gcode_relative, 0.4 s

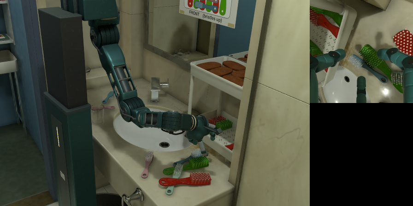R 237 -481 136, 52 4 -85, -84 20 -50, 65, tips 0 -41 152, 35 20 152, -35 20 152. Base. Camera -636 -1215 855, 57 69 -43, 78 -63 3

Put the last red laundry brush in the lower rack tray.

G91 G1 X-82.6 Y-47.7 Z-5.6 A0.1 B4.9 C-15.3 S64.9
